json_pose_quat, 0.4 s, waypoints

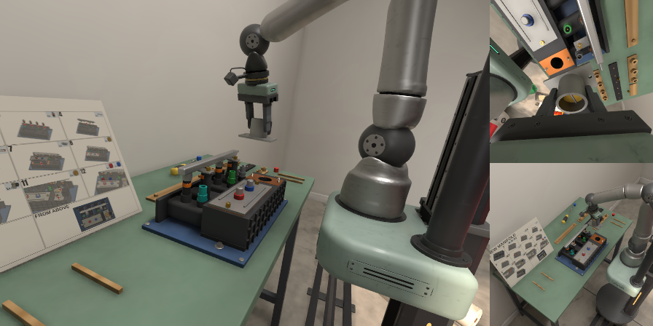R 369 -19 240, -10 -25 -96, 93 -36 0, 51. Base. Camera 135 655 311, 35 -90 -26, -91 -39 12
{"arm": {"position": [0.369, -0.019, 0.240], "rotation": [0.076, 0.816, 0.562, -0.111], "gripper": 0.051}, "base": [0.000, 0.000, 0.000]}

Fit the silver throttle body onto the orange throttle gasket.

{"arm": {"position": [0.329, -0.007, 0.156], "rotation": [0.077, 0.812, 0.568, -0.111], "gripper": 0.041}}
